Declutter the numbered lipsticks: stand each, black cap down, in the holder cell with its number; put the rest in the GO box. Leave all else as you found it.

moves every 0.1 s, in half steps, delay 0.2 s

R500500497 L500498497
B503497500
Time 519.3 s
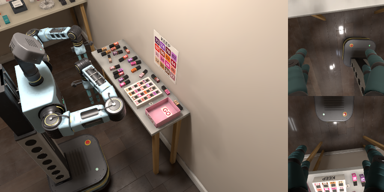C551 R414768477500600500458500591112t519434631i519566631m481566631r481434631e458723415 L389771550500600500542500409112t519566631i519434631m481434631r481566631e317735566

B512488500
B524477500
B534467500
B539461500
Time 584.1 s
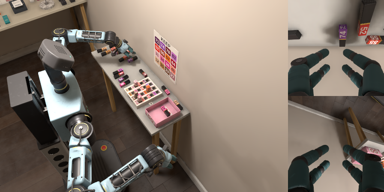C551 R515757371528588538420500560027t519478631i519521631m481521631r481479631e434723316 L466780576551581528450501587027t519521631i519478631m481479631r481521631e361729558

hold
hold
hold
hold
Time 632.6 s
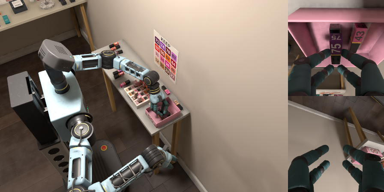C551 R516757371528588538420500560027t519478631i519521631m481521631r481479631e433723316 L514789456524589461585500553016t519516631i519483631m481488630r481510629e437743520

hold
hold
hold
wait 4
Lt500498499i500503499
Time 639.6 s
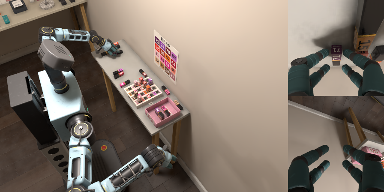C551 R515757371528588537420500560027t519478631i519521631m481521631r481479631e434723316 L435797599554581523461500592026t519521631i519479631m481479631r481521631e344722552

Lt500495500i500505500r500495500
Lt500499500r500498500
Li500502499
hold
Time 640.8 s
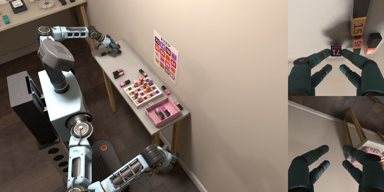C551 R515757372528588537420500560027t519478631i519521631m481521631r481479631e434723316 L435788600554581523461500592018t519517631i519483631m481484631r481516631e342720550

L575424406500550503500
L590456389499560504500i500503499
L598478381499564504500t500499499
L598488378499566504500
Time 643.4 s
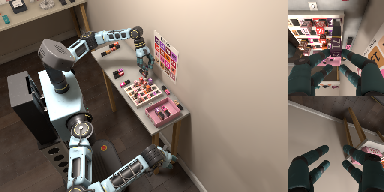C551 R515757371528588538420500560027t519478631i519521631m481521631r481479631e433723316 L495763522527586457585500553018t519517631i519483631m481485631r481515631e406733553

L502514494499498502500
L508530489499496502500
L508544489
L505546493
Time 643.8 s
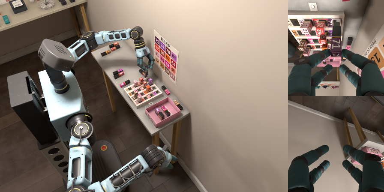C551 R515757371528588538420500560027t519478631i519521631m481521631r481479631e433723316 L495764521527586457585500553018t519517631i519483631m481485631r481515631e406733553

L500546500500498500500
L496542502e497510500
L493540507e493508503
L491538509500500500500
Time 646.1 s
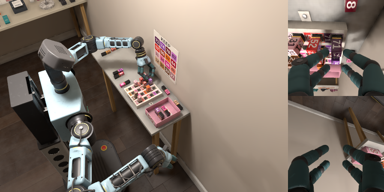C551 R516757371528588538420500560027t519478631i519521631m481521631r481479631e433723316 L495782522527586457584501554026t519521631i519479632m481480631r481521631e405740552

L451418556502470501500
L423438590502452501500
L403470615502440501500e372470537
L396498625502434501500
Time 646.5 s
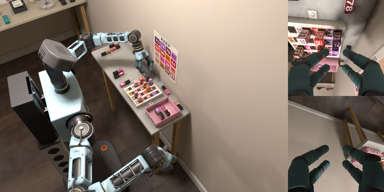C551 R516757371528588538420500560027t519478631i519521631m481521631r481479631e433723316 L491770527531587461578501562026t519521631i519479632m481479631r481521631e401736554

L393514628500432503500
L392518627500432503500
L393518625500432503500
L393518625502434504500
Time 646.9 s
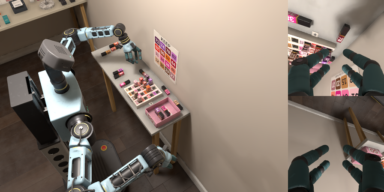C551 R515757371528588538420500560027t519478631i519521631m481521631r481479631e433723316 L477769545542587474553500585026t519521631i519479632m481479631r481521631e378732560

L393520625502434504500
L395520626502434504500
L393518625500434503500
L394518624500434503500
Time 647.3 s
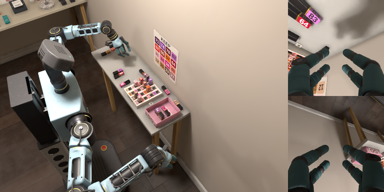C551 R515757371528588538420500560027t519478631i519521631m481521631r481479631e434723316 L457772570548588494511500599026t519521631i519479632m481479631r481521631e358727557

L394518624500434503500
L395524622500434503500
L396534618499436504500
L414548596500448503500
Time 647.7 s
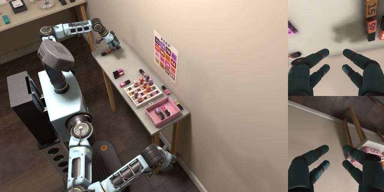C551 R515757371528588538420500560027t519478631i519521631m481521631r481479631e434723316 L439776592545588512472501596026t519521631i519479632m481479631r481521631e346721553

L446566560500466503500
L476562527
L493542507
hold
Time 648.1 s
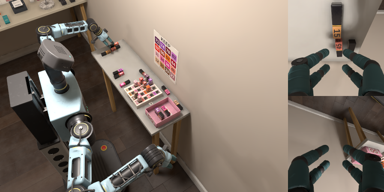C551 R515757371528588538420500560027t519478631i519521631m481521631r481479631e434723316 L426783607539589523448501585026t519521631i519479632m481479631r481521631e343719551

hold
hold
hold
hold
hold
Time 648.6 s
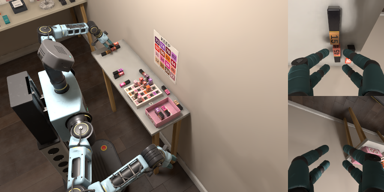C551 R515757371528588537420500560027t519478631i519521631m481521631r481479631e434723316 L425788608538589524446500584026t519521631i519479632m481479631r481521631e344720551

L502498497
hold
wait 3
L498518496
L498538496
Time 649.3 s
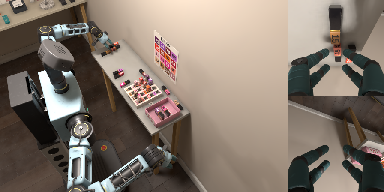C551 R515757371528588537420500560027t519478631i519521631m481521631r481479631e434723316 L425788608538589524446500584026t519521631i519479632m481479631r481521631e344720551

L498552496500498500500
L500550497
L498534499
L498516499
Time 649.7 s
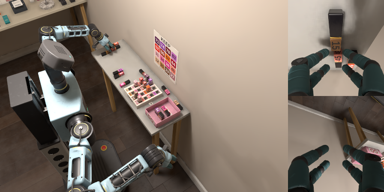C551 R515757371528588537420500560027t519478631i519521631m481521631r481479631e434723316 L425794607538589525446500584026t519521631i519479632m481479631r481521631e345721552

hold
hold
hold
Lt500495500i500506499m500505500r500495500
hold
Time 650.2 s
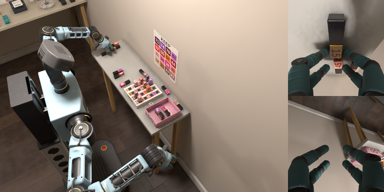C551 R515757371528588537420500560027t519478631i519521631m481521631r481479631e434723316 L425798607538589525445500584026t519521631i519479632m481479631r481521631e346722552

Lt500495500r500495500
Lt500499500r500498500
hold
hold
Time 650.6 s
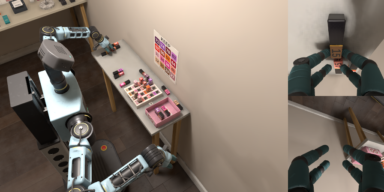C551 R515757371528588537420500560027t519478631i519521631m481521631r481479631e434723316 L425798607538589525445500584018t519517631i519483631m481483631r481517631e346722552

hold
hold
Lt500498499i500503499m500501499r500499499
hold
Lm500501500r500499500
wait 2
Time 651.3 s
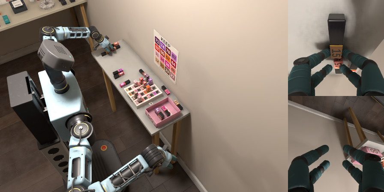C551 R515757371528588537420500560027t519478631i519521631m481521631r481479631e434723316 L425798607538589525445500584017t519517631i519483631m481485630r481515631e346722552

L498464499499500502500
L498426499498500503500
L501380496495502507500e489492495
L504360483494506508500e487498494
L516370445495520507500e486498492
L526398403499536502500e476492486
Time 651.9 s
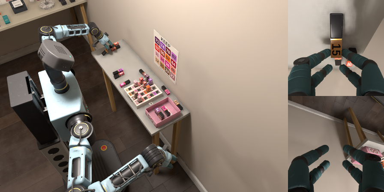C551 R515757372528588537420500560027t519478631i519521631m481521631r481479631e434723316 L425788607536590524445500584017t519517631i519483631m481485631r481515631e344720552

L535440366501550498500e469488481
L541470348502558494500e472486481
L545492338501562491500e477492484
L549500339500562490500
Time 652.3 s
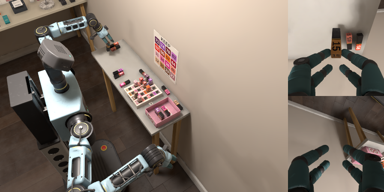C551 R515757371528588537420500560027t519478631i519521631m481521631r481479631e434723316 L429769594537591517460500592017t519517631i519483631m481485631r481515631e341719549

L554504340500564490500
L557504342498564489500
L561504343498566489500
L566502343495566489500
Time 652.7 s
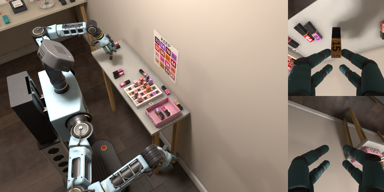C551 R515757371528588537420500560027t519478631i519521631m481521631r481479631e434723316 L437768567545589504494499600017t519517631i519483631m481485631r481515631e338718548

L569502346495566489500
L572504348494566491500
L575504347494566491500
L578502350492568490500
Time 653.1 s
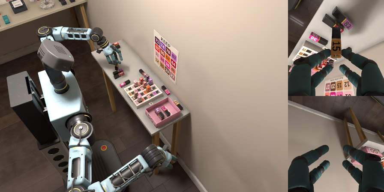C551 R515757371528588537420500560027t519478631i519521631m481521631r481479631e434723316 L449769541548586485531499595017t519517631i519483631m481485631r481515631e346721552

L582502352491568489500e640548527
L580502358490566490500e647546513
L570502376493556493500
L556502403495544494500
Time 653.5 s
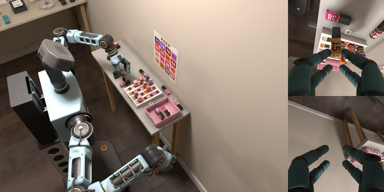C551 R515757371528588537420500560027t519478631i519521631m481521631r481479631e434723316 L462770515542583464565500576017t519517631i519483631m481485631r481515631e366730559

L534502438496528495500
hold
hold
L498498499
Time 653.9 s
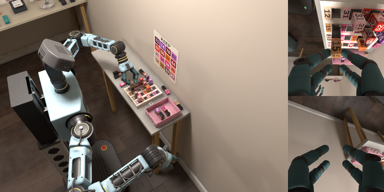C551 R516757371528588537420500560027t519478631i519521631m481521631r481479631e433723316 L472770497533581451584500555017t519517631i519483631m481485631r481515631e386735558

hold
hold
hold
L497500500
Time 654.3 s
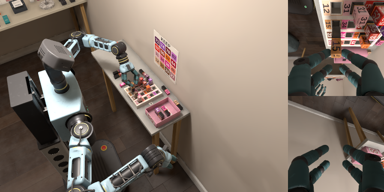C551 R515757371528588538420500560027t519478631i519521631m481521631r481479631e433723316 L473770496532580449585499553017t519517631i519483631m481485631r481515631e387736558

L496500502
hold
hold
hold
L497504500
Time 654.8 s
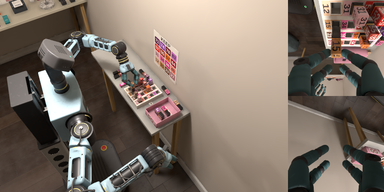C551 R515757371528588538420500560027t519478631i519521631m481521631r481479631e433723316 L473770496532580449585499553017t519517631i519483631m481485631r481515631e387736558

L497512500500498500500
L497524500
L497532500
L496536502
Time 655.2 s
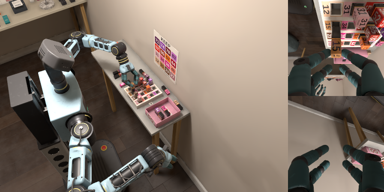C551 R516757371528588538420500560027t519478631i519521631m481521631r481479631e433723316 L473771496532580450584499553017t519517631i519483631m481485631r481515631e387736558

L495538504
L495540504
L496538502
L497526500
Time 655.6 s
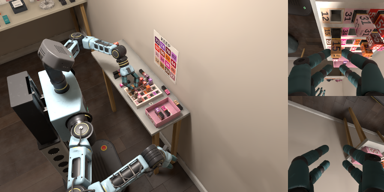C551 R516757371528588538420500560027t519478631i519521631m481521631r481479631e433723316 L472778497533580450584500554017t519517631i519483631m481485631r481515631e386738558

hold
L497502500
hold
hold
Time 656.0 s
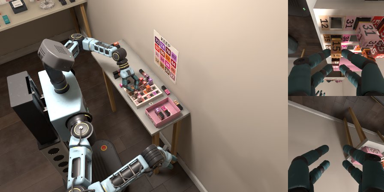C551 R516757371528588538420500560027t519478631i519521631m481521631r481479631e433723316 L472782497533580450584500554017t519517631i519483631m481485631r481515631e385739558

Lt500499500i500501500
Lt500499500i500500501
Lt500502500i500498500m500498500r500502500
Lt500504500i500496500m500496500r500504500
hold
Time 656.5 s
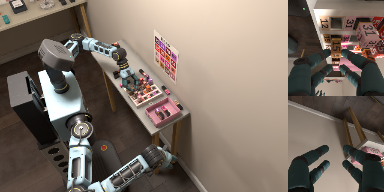C551 R515757371528588538420500560027t519478631i519521631m481521631r481479631e433723316 L472782497533580450584500554018t519517631i519483631m481485631r481515631e385739558

Li500498500m500496500r500504500
hold
Lr500502500
L497482500m500499500
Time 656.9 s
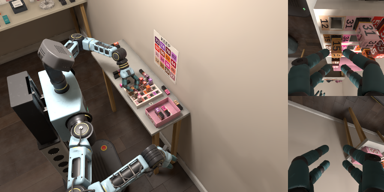C551 R515757371528588538420500560027t519478631i519521631m481521631r481479631e433723316 L472782497533580450584500554025t519521631i519479631m481481631r481519631e385739558

L498450503
L489424526500490500500
L474418565500472500500
L458436605499456502500
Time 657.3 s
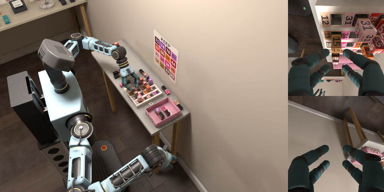C551 R516757371528588538420500560027t519478631i519521631m481521631r481479631e433723316 L472777497533580450584499554025t519521631i519479631m481480631r481521631e385739558

L449466633499444502500
L444494646500440500500
L443510651500438500500
L443516651502438501500
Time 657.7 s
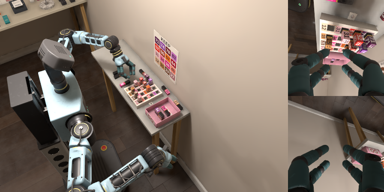C551 R515757371528588538420500560027t519478631i519521631m481521631r481479631e433723316 L466768515544580459568500574025t519521631i519479631m481479631r481521631e372732559

L443516651500436503500
L442516650500436503500e422466468
L442516650502436501500e432476467
L442516650502438501500e447480471
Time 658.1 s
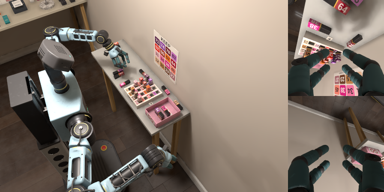C551 R515757371528588538420500560027t519478631i519521631m481521631r481479631e434723316 L457770541555580478536501593025t519521631i519479631m481479631r481521631e352724555

L442518650502438501500
L442518650500438503500
L442516650502438501500
L443516648502436501500
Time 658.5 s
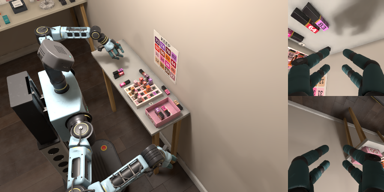C551 R515757371528588538420500560027t519478631i519521631m481521631r481479631e434723316 L447773567559581499500501600025t519521631i519479631m481479631r481521631e341719550

L442516650502436501500
L442522645502438501500
L445534642500440500500
L454550614502450501500
